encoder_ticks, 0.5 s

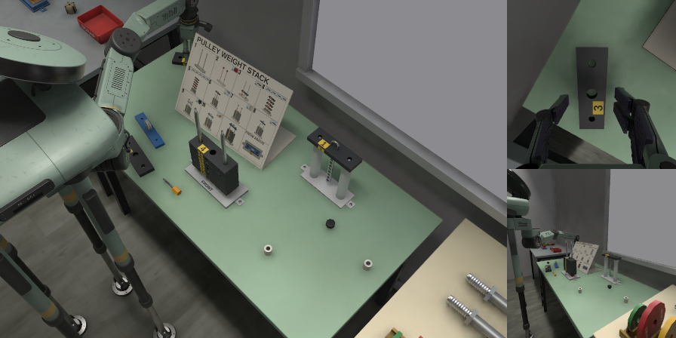R joints -51 100 120 42 61 78 69, 811 378 56, 0 0 -100, -81 -58 0, 75. Torso joints 616. Base. Camera -46 -885 1418, 39 42 -82, 73 -69 -1
1468,3185,3415,2527,2736,2939,2834,75,616,0,0,2048

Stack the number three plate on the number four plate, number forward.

1469,3163,3421,2526,2745,2918,2833,75,616,0,0,2048
